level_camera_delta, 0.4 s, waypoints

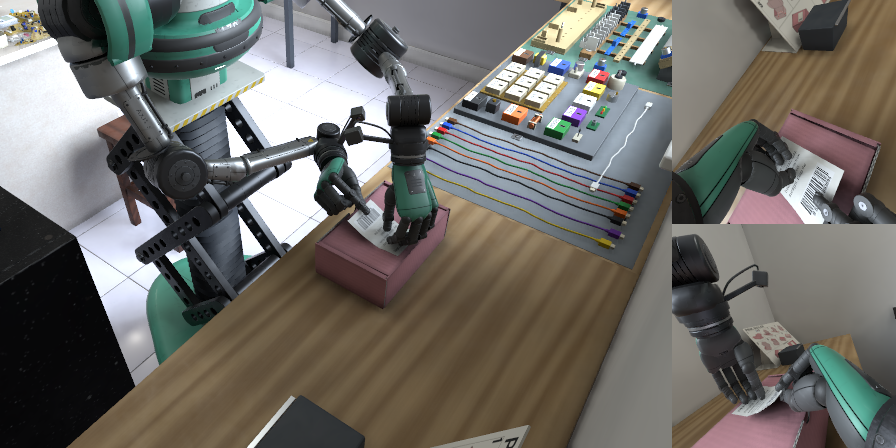R 65 670 789, 62 34 -71, -56 -43 -70, 0, tips 8 43 123, 17 47 124, 6 43 74, -10 40 66, -22 40 59. L 113 682 742, -20 97 17, -36 -23 90, 11, tips 15 -33 124, 21 -59 125, 4 -58 124, -13 -60 121, -28 -63 109. Base. Camera 1535, 1 67 75, 100 -2 0

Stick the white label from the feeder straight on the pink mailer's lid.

R503507499511500516501t508501500i499503501m500500498r500500500l500500499 L500512503501500501506t500500500i500495502m500492504r500495502l500499500 B500500500
